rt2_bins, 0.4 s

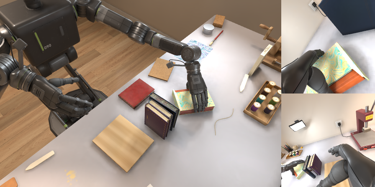R 543 -133 1121, 23 80 -55, 96 -29 -3, 96, tips 15 -12 123, 21 106 124, 4 106 125, -13 107 122, -28 104 102. L 739 287 839, 16 1 -99, -77 63 -12, 96, tips 15 20 118, 21 -117 117, 4 -114 120, -12 -115 117, -28 -108 99. Camera 936 -276 1608, -42 44 -80, 73 69 0

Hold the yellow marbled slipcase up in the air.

0 128 128 128 128 128 128 0 128 128 128 128 128 128 128 128 128 128 128 128 128 128 128 128 128 133 128 128 128 0 128 128 128 128 128 128 128 128 128 128 128 128 128 128 128
